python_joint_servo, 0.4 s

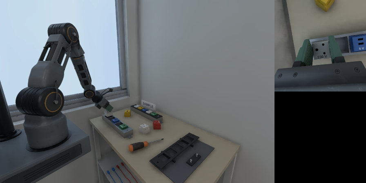R joints -31 27 134 -116 27 -28, 451 143 96, 63 -10 -77, -16 -99 0, 37. Torso joints 520. Base. Camera -28 -588 438, 70 66 -26, 68 -73 -2
arm.servo_j([-0.536, 0.466, 2.340, -2.033, 0.476, -0.485])
arm.gripper.move(0.037)
torso.move(0.520)
base.move(0.000, 0.000, 0.000)

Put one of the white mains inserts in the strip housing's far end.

arm.servo_j([-0.533, 0.538, 2.328, -2.135, 0.505, -0.373])
arm.gripper.move(0.027)
